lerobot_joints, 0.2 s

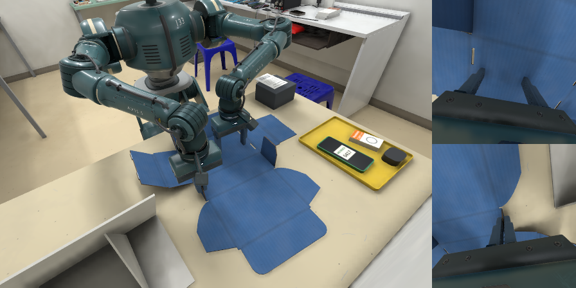R joints 98 13 -108 51 107 -82 36, 607 -121 53, 0 1 -100, -1 -100 -1, 4. L joints 93 18 -101 86 93 -80 66, 484 44 15, 0 0 -100, -1 -100 0, 80. Torso joints 246. Base. Camera 942 -224 518, -67 31 -68, 47 88 -7
{"right_j1.pos": 97.7, "right_j2.pos": 12.9, "right_j3.pos": -108.5, "right_j4.pos": 50.7, "right_j5.pos": 106.9, "right_j6.pos": -81.9, "right_j7.pos": 36.0, "right_grip.pos": 4, "left_j1.pos": 92.8, "left_j2.pos": 18.3, "left_j3.pos": -101.0, "left_j4.pos": 85.8, "left_j5.pos": 93.4, "left_j6.pos": -80.1, "left_j7.pos": 66.2, "left_grip.pos": 73, "t1.pos": 246.5, "forward.pos": 0.0, "left.pos": 0.0, "turn_left.pos": 0.0}

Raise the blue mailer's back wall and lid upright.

{"right_j1.pos": 97.4, "right_j2.pos": 12.6, "right_j3.pos": -108.5, "right_j4.pos": 49.9, "right_j5.pos": 106.8, "right_j6.pos": -81.9, "right_j7.pos": 35.6, "right_grip.pos": 3, "left_j1.pos": 91.6, "left_j2.pos": 18.0, "left_j3.pos": -101.8, "left_j4.pos": 85.1, "left_j5.pos": 92.8, "left_j6.pos": -79.0, "left_j7.pos": 65.6, "left_grip.pos": 73, "t1.pos": 245.6, "forward.pos": 0.0, "left.pos": 0.1, "turn_left.pos": 0.0}
